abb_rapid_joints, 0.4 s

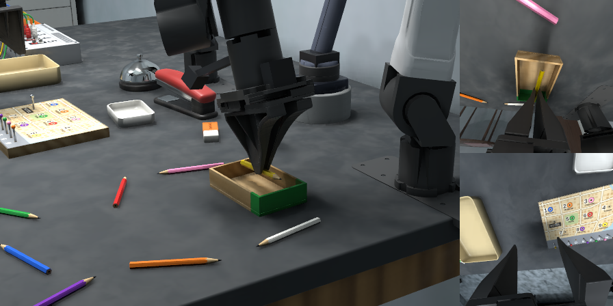R joints 2 26 73 83 92 0, 397 -295 918, -3 -4 -100, -4 100 -4, 75. L joints 27 -8 130 69 104 119, 236 214 839, -5 30 -95, -100 -2 5, 5. Camera 609 851 1131, -44 -83 -35, -88 48 -3
T_ROB_R: MoveAbsJ [2.1,26.4,72.9,82.5,92.4,-0.3], vmax, fine, tool0;
T_ROB_R: g_MoveTo 75.0;
T_ROB_L: MoveAbsJ [27.0,-8.4,130.5,68.6,103.9,118.9], vmax, fine, tool0;
T_ROB_L: g_MoveTo 5.4;

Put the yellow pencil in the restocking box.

T_ROB_L: MoveAbsJ [27.0,-6.0,133.2,64.9,103.6,118.9], vmax, fine, tool0;
T_ROB_L: g_MoveTo 0.0;
